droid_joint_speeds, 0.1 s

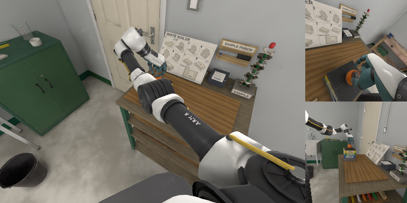R joints 67 -4 32 -38 -110 112, 614 -303 241, 9 -4 -100, -44 -90 0, 18, tips 11 26 124, 21 83 125, 6 35 74, -12 68 121, -21 39 60. Torso joints 445. Base. Head -24 49. Camera 65 -35 694, 60 -27 -76, -41 -91 0

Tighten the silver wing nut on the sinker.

[0.09, -0.01, 0.05, -0.03, -0.11, -0.08, 0.81, 0.000, 0.000, 0.000, 0.000, 0.000, 0.000, 0.000, 0.000, 0.000, 0.000, 0.000, 0.000, 0.000, 0.000, 0.000, 0.000, 0.000, 0.000, 0.00, 0.00, 0.00]
